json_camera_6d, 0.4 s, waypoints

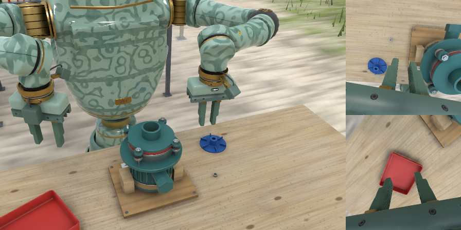R -286 56 723, -4 81 59, 99 13 -10, 42. L 91 13 824, -3 82 58, -98 10 -20, 20. Base. Camera 720, 4 -81 -58
{"right": {"position": [-0.286, 0.056, 0.723], "rotation": [0.154, -0.576, 0.803, 0.987, 0.126, -0.098], "gripper": 0.042}, "left": {"position": [0.091, 0.013, 0.824], "rotation": [0.220, 0.568, -0.793, -0.975, 0.102, -0.197], "gripper": 0.020}, "base": [0.000, 0.000, 0.000]}

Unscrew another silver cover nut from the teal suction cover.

{"right": {"position": [-0.286, 0.057, 0.723], "rotation": [0.154, -0.576, 0.803, 0.987, 0.126, -0.099], "gripper": 0.042}, "left": {"position": [0.018, 0.034, 0.796], "rotation": [-0.543, 0.471, -0.695, -0.839, -0.335, 0.429], "gripper": 0.020}, "base": [0.000, 0.000, 0.000]}
